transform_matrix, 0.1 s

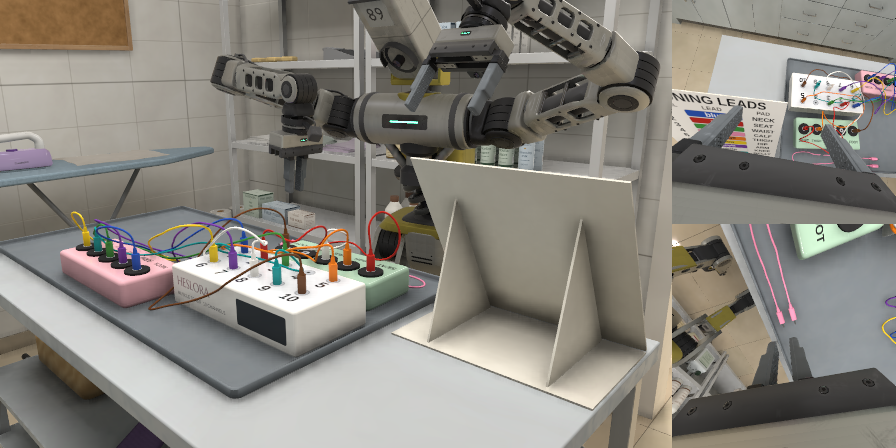R 344 -141 146, -3 -13 -99, 98 -22 0, 17. L 503 283 339, 60 -16 -79, -26 -97 0, 110. Base. Camera 1294 659 388, -78 -57 -26, -58 81 -2
right matrix: 0.215 0.976 -0.027 0.344 0.968 -0.217 -0.127 -0.141 -0.129 0.002 -0.992 0.146; gripper: 0.017
left matrix: 0.762 -0.255 0.595 0.503 -0.202 -0.967 -0.157 0.283 0.616 -0.001 -0.788 0.339; gripper: 0.110
base: 0.000 0.000 0.000

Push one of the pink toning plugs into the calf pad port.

right matrix: 0.142 0.989 -0.029 0.339 0.972 -0.145 -0.184 -0.143 -0.186 -0.002 -0.983 0.129
left matrix: 0.762 -0.255 0.596 0.503 -0.202 -0.967 -0.157 0.283 0.616 -0.001 -0.788 0.339
